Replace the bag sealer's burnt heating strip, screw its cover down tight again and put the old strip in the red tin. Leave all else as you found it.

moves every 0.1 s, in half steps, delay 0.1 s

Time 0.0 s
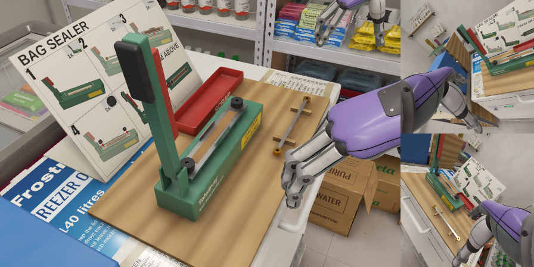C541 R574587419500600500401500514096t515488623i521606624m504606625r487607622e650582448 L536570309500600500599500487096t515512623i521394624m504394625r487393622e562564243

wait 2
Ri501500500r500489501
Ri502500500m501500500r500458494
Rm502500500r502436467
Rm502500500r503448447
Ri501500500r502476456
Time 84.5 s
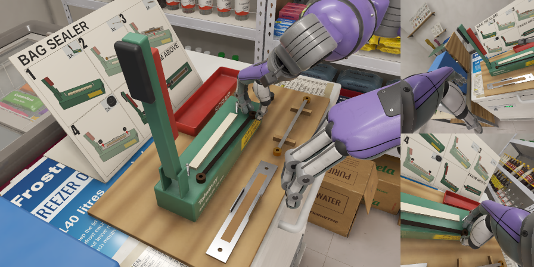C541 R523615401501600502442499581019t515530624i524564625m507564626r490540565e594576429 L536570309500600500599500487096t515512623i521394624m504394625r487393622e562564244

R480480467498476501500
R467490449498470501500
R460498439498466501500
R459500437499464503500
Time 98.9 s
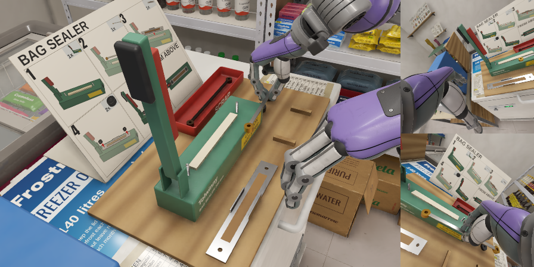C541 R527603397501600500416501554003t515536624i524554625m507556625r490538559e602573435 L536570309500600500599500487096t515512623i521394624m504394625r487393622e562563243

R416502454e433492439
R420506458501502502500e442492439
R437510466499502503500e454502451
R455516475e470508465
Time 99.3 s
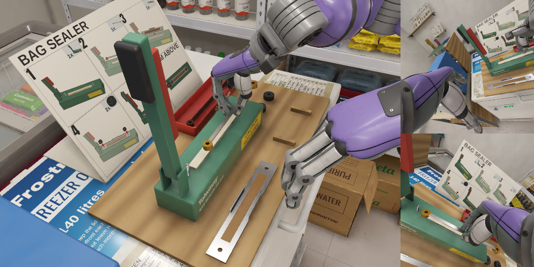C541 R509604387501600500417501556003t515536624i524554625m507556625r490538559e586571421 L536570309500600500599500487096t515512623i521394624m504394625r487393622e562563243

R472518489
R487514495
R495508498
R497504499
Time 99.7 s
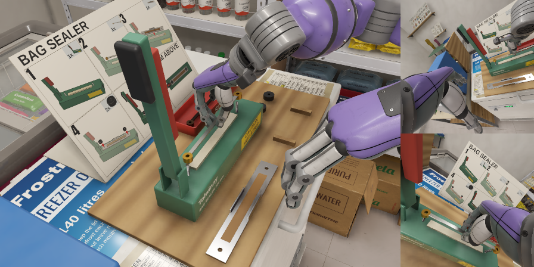C541 R502607383500600500418500557003t515536624i524554625m507556625r490538559e582572415 L536570309500600500599500487096t515512623i521394624m504394625r487393622e562563243

hold
hold
hold
R500502500
R500506500
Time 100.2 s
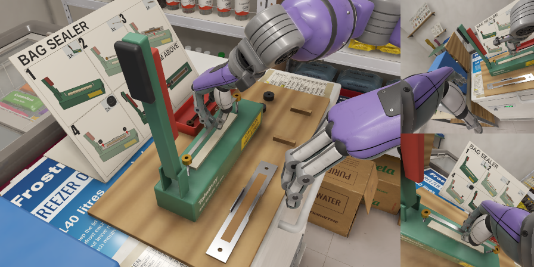C541 R502608383500600500418500557003t515536624i524554625m507556625r490538559e582572415 L536570309500600500599500487096t515512623i521394624m504394625r487393622e562563243

R498506501
R498504501
R500504500
hold
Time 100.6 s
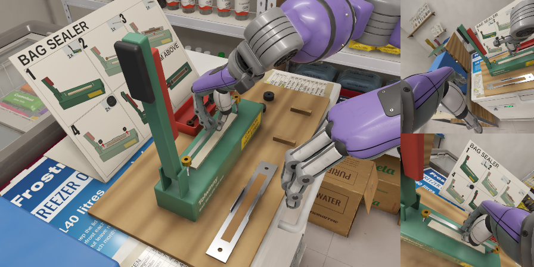C541 R501609383500600500418500557003t515536624i524554625m507556625r490538559e581573415 L536570309500600500599500487096t515512623i521394624m504394625r487393622e562563243

R500504500
R500504500
R500506500
R500506500
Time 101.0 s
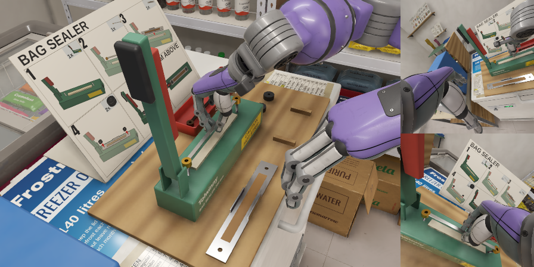C541 R501610383500600500418500557003t515536624i524554625m507556625r490538559e582573415 L536570309500600500599500487096t515512623i521394624m504394625r487393622e562563243

hold
hold
hold
R500504500
R500508500
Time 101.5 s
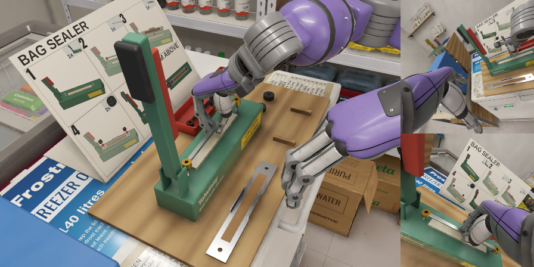C541 R501611383500600500418500557003t515536624i524554625m507556625r490538559e582574416 L536570309500600500599500487096t515512623i521394624m504394625r487393622e562563243

R500510500
R500510500
R500512500
R500510500
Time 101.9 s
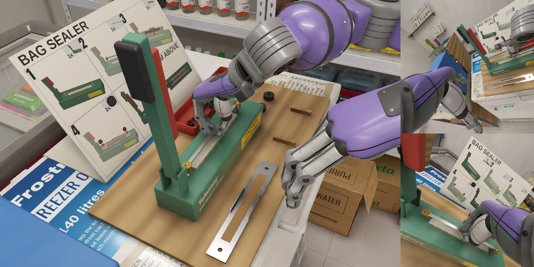C541 R502613383500600500418500557003t515536624i524554625m507556625r490538559e582575416 L536570309500600500599500487096t515512623i521394624m504394625r487393622e562563243

R500510500
R500510500
hold
R500502500
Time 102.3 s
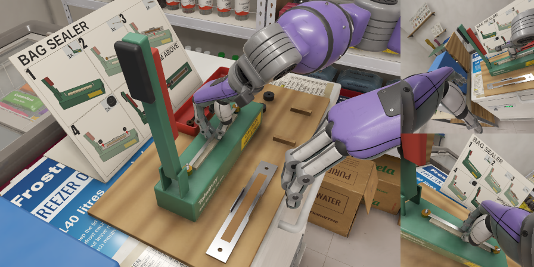C541 R501615383500600500418500557003t515536624i524554625m507556625r490538559e582576416 L536570309500600500599500487096t515512623i521394624m504394625r487393622e562563243

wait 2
Rt501506498i499497499m500497499
Rt500499500i500499500m500499500
Ri500501500m500501500
Rt500499500i500502500m500502500
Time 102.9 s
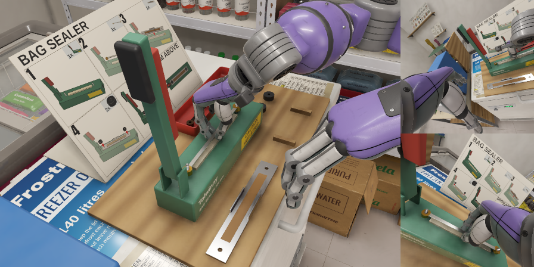C541 R502615383500600500418500557005t515535624i524554625m507556625r490538559e582576416 L536570309500600500599500487096t515512623i521394624m504394625r487393622e562563243

Rt500499500i500503500m500503500
Rt500498500i500503500m500504501
Rt500494500i500508500m500509501r500501503
Rt501496500m500510501r500501504
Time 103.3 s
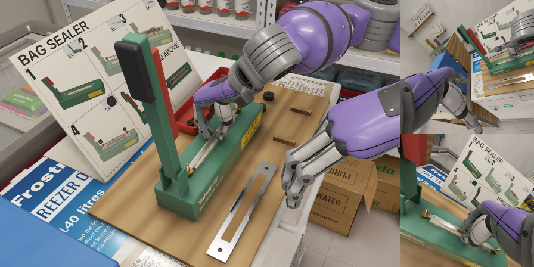C541 R502615383500600500418500557009t514533624i524557625m507557624r490538559e582576416 L536570309500600500599500487096t515512623i521394624m504394625r487393622e562563243

Rm500506500r500501505
Rm500501500r500501504
Rr500501503
Rr500501502
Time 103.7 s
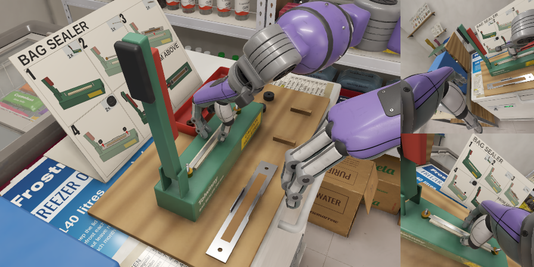C541 R502615383500600500418500557020t515529624i524563625m507566625r490539563e582576416 L536570309500600500599500487096t515512623i521394624m504394625r487393622e562563243

Rm500499500
hold
hold
R501480497t500495500i499506500m500505500
R505462491500498500500t500489500i499512500m500511500
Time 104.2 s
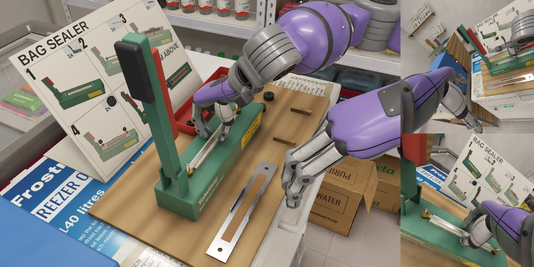C541 R502615383500600500418500557020t515529624i524564625m507564625r490540566e582576416 L536570309500600500599500487096t515512623i521394624m504394625r487393622e562563243

R519466466502496499500t500485500i500516500m500515500
R533478440502496499500e494482487
R544490424500496500500i500506500e490484483
R547500418499494498500e488492479
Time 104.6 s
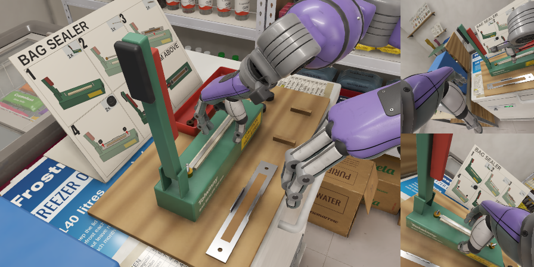C541 R507608374500600500416500555050t515515624i524580625m507579625r490540566e581573414 L536570309500600500599500487096t515512623i521394624m504394625r487393622e562563243

R545508417499494498500e483498473
R538516422500494500500
R523542441
R505562464499496498500
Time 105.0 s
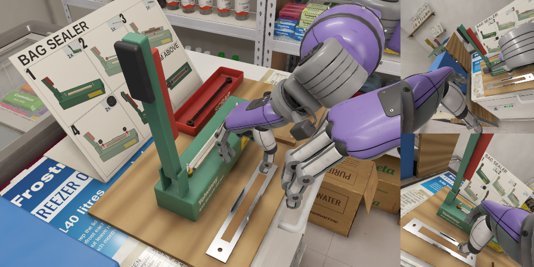C541 R515610358499600500414499551052t515513624i524580626m507580625r490540566e577572409 L536570309500600500599500487096t515512623i521394624m504394625r487393622e562564243

R495560480
R495544489
R497522495
R499510498
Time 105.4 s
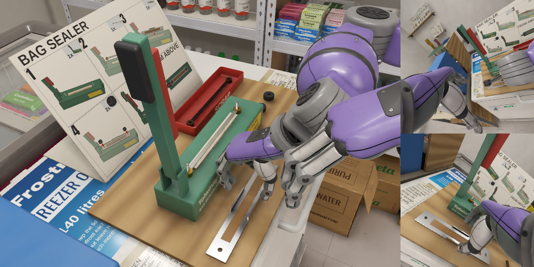C541 R515622353500600500413500550052t515513624i523580626m507580625r490540566e575578406 L536570309500600500599500487096t515512623i521394624m504394625r487393622e562563243

hold
hold
hold
R500518500t500502500i500499500e500502500
R500536500t500507500i500497500m500497500r500500499
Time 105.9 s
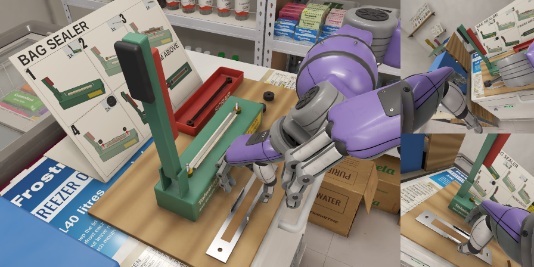C541 R515623352500600500413500550052t515513624i523580626m507580625r490540566e575579406 L536570309500600500599500487096t515512623i521394624m504394625r487393622e562563243

R500540500t500503500i500498500m500498500r500500501
R500534500500498500500t500503500i500498500r500500501
R500518500t500499500m500499500r500500501
hold
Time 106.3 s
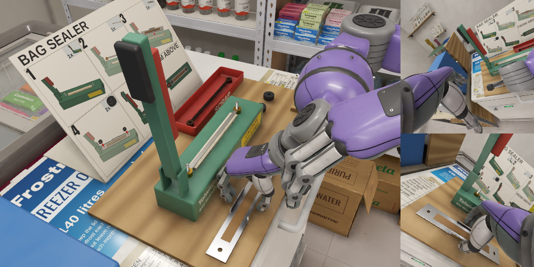C541 R515631352500600500413500549046t515517624i523578626m507578625r490540566e575582406 L536570309500600500599500487096t515512623i521394624m504394625r487393622e562563243

hold
Rt500502500i500497500m500498500
Rt500505500i500495500m500495500
Ri500495500
Rt500505500i500495500m500495500
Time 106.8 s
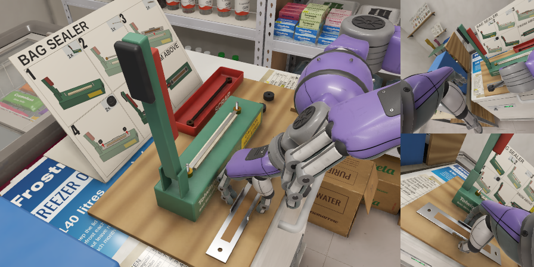C541 R515631352500600500413500549044t515518624i523576626m507576625r490540566e575583406 L536570309500600500599500487096t515512623i521394624m504394625r487393622e562563243

Rt500504500i500495500m500495500
Rt500499500i500494500m500495500
Rt500506499i500497499m500498499r500500499
Rt501513497i499495498m500496498r500500497
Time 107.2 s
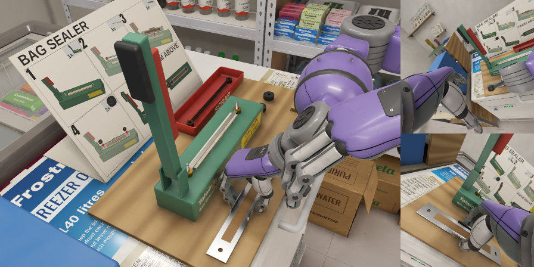C541 R515631352500600500413500549035t515520625i524570626m507570626r490540566e575583406 L536570309500600500599500487096t515512623i521394624m504394625r487393622e562563243

Rt501521495i499494498m499495498
Rt501518496m499494498r500500497
Rt501518496i499491498m499492498r500500497
Rr500500497
Rt502517496r500500497
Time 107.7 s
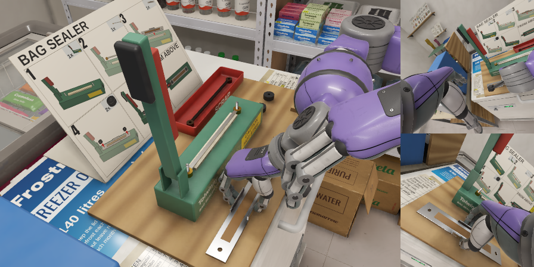C541 R515631352500600500413500549033t515523624i523571625m506571625r490540562e575583406 L536570309500600500599500487096t515512623i521394624m504394625r487393622e562563243

Rr500498498
hold
Rr500498499
hold
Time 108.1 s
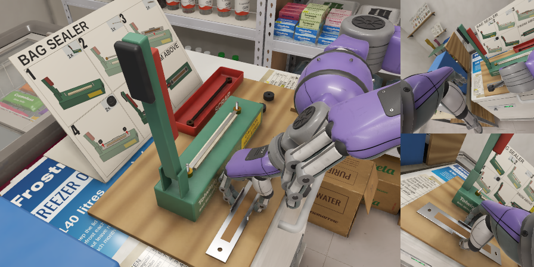C541 R515631352500600500413500549033t515523624i523571625m506571625r490538559e575583406 L536570309500600500599500487096t515512623i521394624m504394625r487393622e562563243

hold
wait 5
R503478505
R506452513
R510428517e508462512
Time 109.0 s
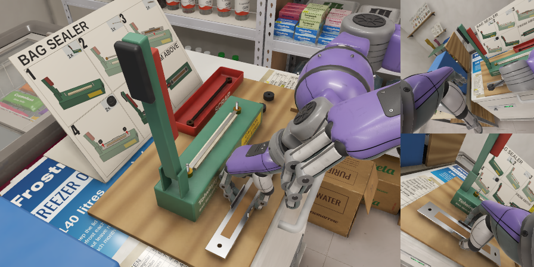C541 R515628353500600500413500549033t515523624i523571625m506571625r490538559e575582407 L536570309500600500599500487096t515512623i521394624m504394625r487393622e562563243

R510412522e514448515
R509404529 Le500498500
R504410540
R490446562
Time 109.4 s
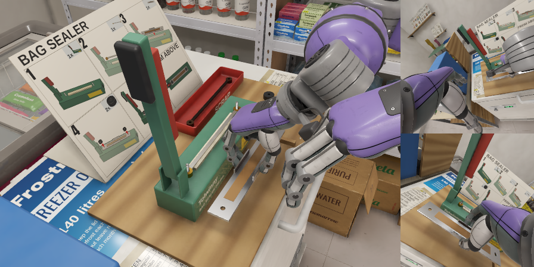C541 R518609359500600500413500549033t515523624i523571625m506571625r490538559e578572410 L536570309500600500599500487096t515512623i521394624m504394625r487393622e562563243

R469472583
R455496588
R447506579e515502517
R448512554
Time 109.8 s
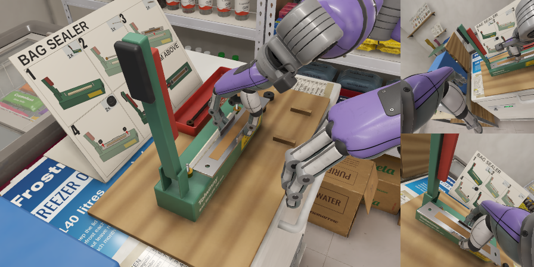C541 R512604374501600500413501549033t515523624i523571625m506571625r490538559e583571417 L536570309500600500599500487096t515512623i521394624m504394625r487393622e562563243

R454512533
R472512516
R487512506
R496508502
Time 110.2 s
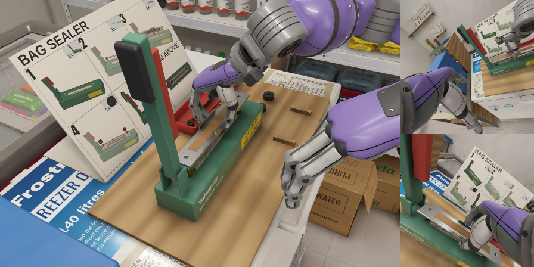C541 R502607383501600500413501549033t515523624i523571625m506571625r490538559e583572417 L536570309500600500599500487096t515512623i521394624m504394625r487393622e562563243

R499504498
hold
hold
hold
R500502500502498499500
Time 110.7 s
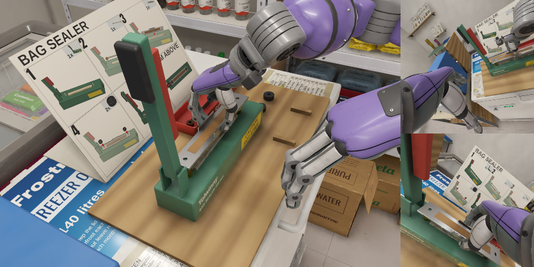C541 R502608383500600500413500549033t515523624i523571625m506571625r490538559e583573417 L536570309500600500599500487096t515512623i521394624m504394625r487393622e562563243

R500504500
R500506500502498499500
hold
R500502500
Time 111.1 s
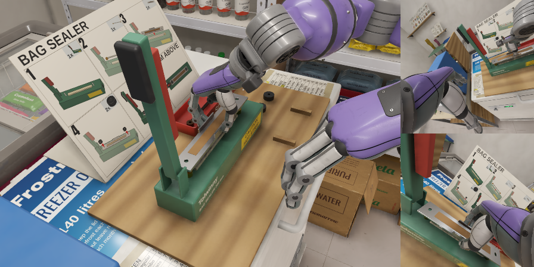C541 R502609383501600501412500548033t515523624i523571625m506571625r490538559e582573417 L536570309500600500599500487096t515512623i521394624m504394625r487393622e562563243

R500502500
R500504500
R500504500
R500504500
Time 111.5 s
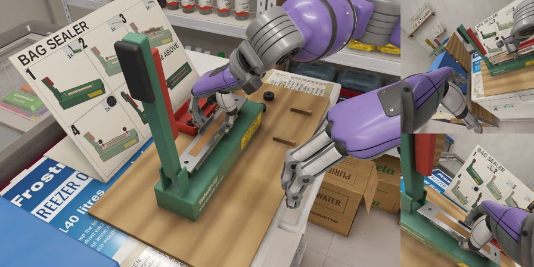C541 R502609383501600501412500548033t515523624i523571625m506571625r490538559e582573417 L536570309500600500599500487096t515512623i521394624m504394625r487393622e562563243

R500504500
hold
hold
R500500500
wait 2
R500504500
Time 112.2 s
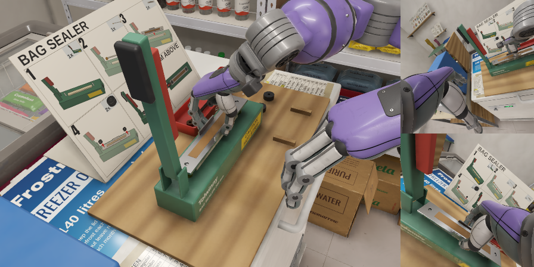C541 R502610383501600501412500548033t515523624i523571625m506571625r490538559e582574417 L536570309500600500599500487096t515512623i521394624m504394625r487393622e562563243

R500508500
R501512502
R501512502
R500510500
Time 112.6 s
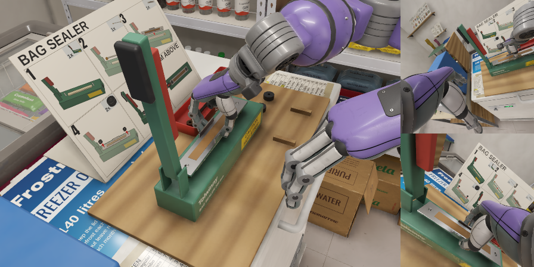C541 R502612383501600501412500548033t515523624i523571625m506571625r490538559e583575417 L536570309500600500599500487096t515512623i521394624m504394625r487393622e562563243

R499508498
hold
R502502499
hold
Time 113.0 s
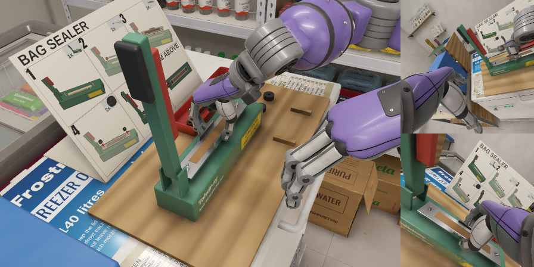C541 R502614383501600501412500548033t515523624i523571625m506571625r490538559e582576417 L536570309500600500599500487096t515512623i521394624m504394625r487393622e562563243

hold
Rt501513497i499493498m500494498
R500498500t500504499i500498499m500498499
Rt500499500i500501500m500501500
R500496500t500499500i500501500
R500494500t500499500i500502500m500502500
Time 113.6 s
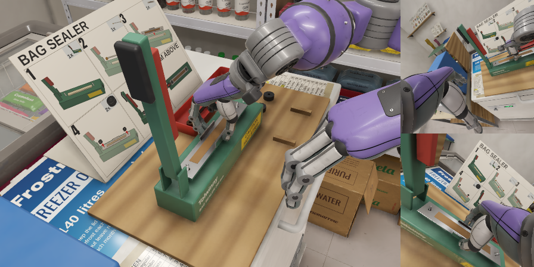C541 R502614383501600501412500548035t515521624i523572625m506571625r490538559e583576417 L536570309500600500599500487096t515512623i521394624m504394625r487393622e562563243

R501488502t500498500i500503500m500503500
R504474509498500501500t500495500i500505500m500505500r500500501
R512460521495500503500t500496500i500503500r500501504
R533468546491500504500i500502500
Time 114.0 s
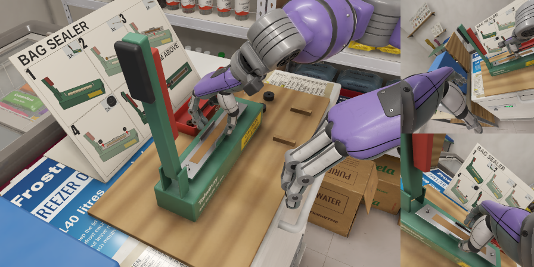C541 R503610384500600500412500548043t515518624i523576625m506576625r490538559e583575418 L536570309500600500599500487096t515512623i521394624m504394625r487393622e562563243

R550484573490500507500r500501504e570502573
R559498587487500506500r500502504e583510576
R563500590487502506500e592514572
R563500590487502506500
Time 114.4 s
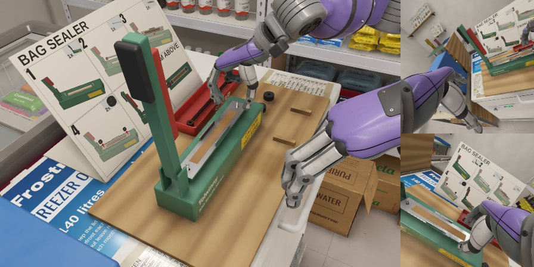C541 R514606400495600492412500548046t515516624i523577625m506577625r490540565e597575431 L536570309500600500599500487096t515512623i521394624m504394625r487393622e562564243

R562500592487500506500
R560504589489500505500
R558516585489502505500
R541546558491500504500
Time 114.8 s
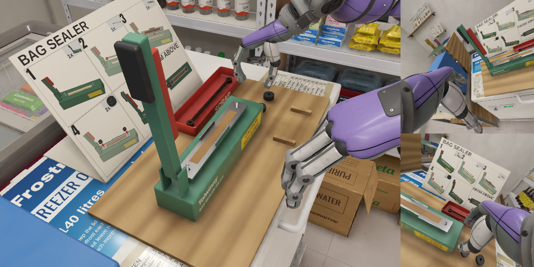C541 R527607419490598484413499549046t515516624i523577625m506577625r490540566e618579443 L536570309500600500599500487096t515512623i521394624m504394625r487393622e562563243

R520574528493500503500
R505572511
R501552502
R500530500
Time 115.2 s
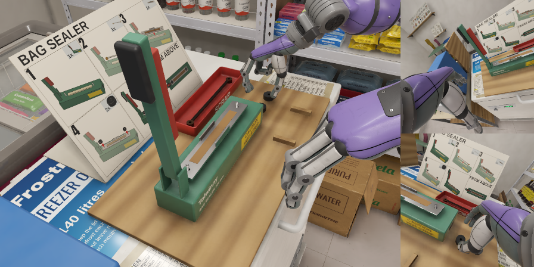C541 R531619425488597479413500549046t515516624i523577625m506577625r490540566e630583447 L536570309500600500599500487096t515512623i521394624m504394625r487393622e562563243

R500512500
hold
hold
hold
R500516500t500505500i500496500m500495500
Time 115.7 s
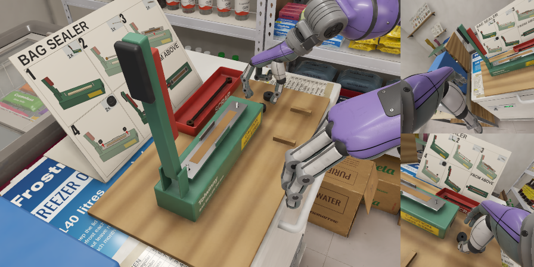C541 R531623425488597479413500549046t515516624i523577625m506577625r490540566e631584447 L536570309500600500599500487096t515512623i521394624m504394625r487393622e562563243

R500534500
R502538499
R502530499t500504499
R500518500t500501500
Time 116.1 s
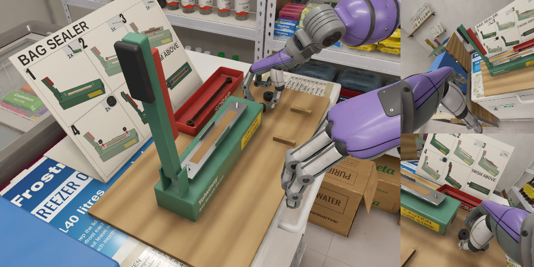C541 R531628425488597479413500549038t515520624i523573625m506573625r490540566e631585447 L536570309500600500599500487096t515512623i521394624m504394625r487393622e562563243

Rt500504499i500498500m500497499
Rt500510498i500495499m500495498r500500497
Rt500499500i501500500m500501500r500500501
Rt500499501i501499501m500500501r500500501
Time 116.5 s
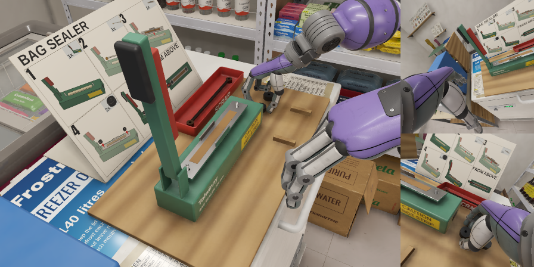C541 R531631425488597479413500549030t515525623i523571625m506570624r490540565e631586447 L536570309500600500599500487096t515512623i521394624m504394625r487393622e562563243

Rt500500502i500498501m500498502
Rt500502501
Rt500504500i500494500m500496500
Rt500506500i500495500m500494500
